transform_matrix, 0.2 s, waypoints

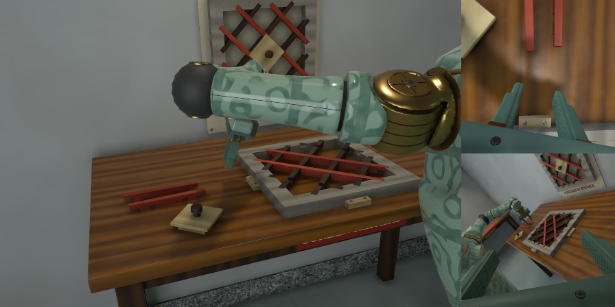R 382 -349 328, 34 93 -15, 84 -37 -39, 110. L 486 482 84, 0 31 -95, 100 1 0, 40. Base. Camera -433 525 484, 92 -5 -38, -8 -100 -5
right matrix: 0.420 0.841 0.342 0.382 -0.010 -0.372 0.928 -0.349 0.908 -0.393 -0.148 0.328; gripper: 0.110
left matrix: -0.010 1.000 -0.003 0.486 0.950 0.011 0.311 0.482 0.311 0.000 -0.950 0.084; gripper: 0.040
base: 0.000 0.000 0.000

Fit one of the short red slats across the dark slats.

right matrix: 0.419 0.841 0.342 0.382 -0.010 -0.373 0.928 -0.349 0.908 -0.392 -0.148 0.329
left matrix: -0.101 0.994 -0.034 0.469 0.945 0.106 0.309 0.532 0.311 -0.001 -0.950 0.085
